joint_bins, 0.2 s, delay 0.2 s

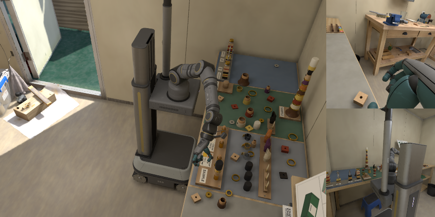R joints 34 46 -44 68 -4 38 95, 301 -586 172, 36 -42 -84, -76 -65 0, 29, tips 13 11 91, 13 67 92, 6 37 63. Torso joints 459. Base. Camera 314 -1410 1318, -17 69 -70, 97 25 1

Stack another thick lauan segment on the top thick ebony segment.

140 153 131 108 132 122 132 93 128 128 128 128 128 128 128 128 128 128 128 128 128
